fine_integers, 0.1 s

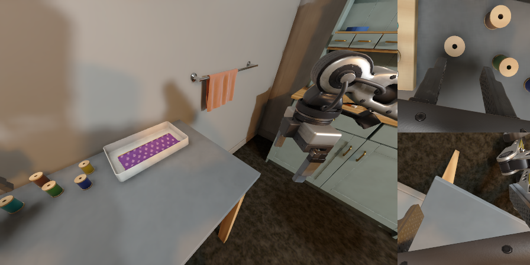R 330 -275 162, 0 0 -100, -97 23 0, 108. L 370 478 104, 23 15 -96, 52 -86 -1, 43. Base. Camera 126 -12 423, 79 -11 -60, -14 -99 0
33017,-27487,16212,19530,-24561,-26,10783,36972,47844,10380,-29217,-8151,-4067,4303,0,0,0

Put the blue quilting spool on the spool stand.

33017,-27485,16222,19532,-24565,-30,10783,38842,43981,10280,-29732,-6639,-4144,4303,-2,0,0
